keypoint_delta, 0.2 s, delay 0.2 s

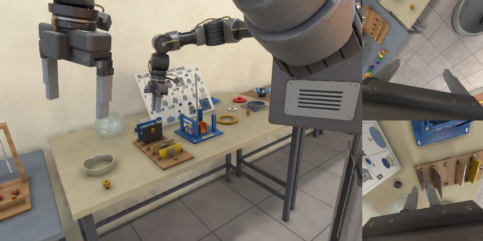R -137 356 1038, -17 98 -11, 55 0 -84, 24. L -191 115 404, -21 98 1, 87 19 -45, 110. Base. Camera 497, -2 37 93, 100 7 0

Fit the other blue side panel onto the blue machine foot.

R489514492496498500496499500 L500500500 B500500500
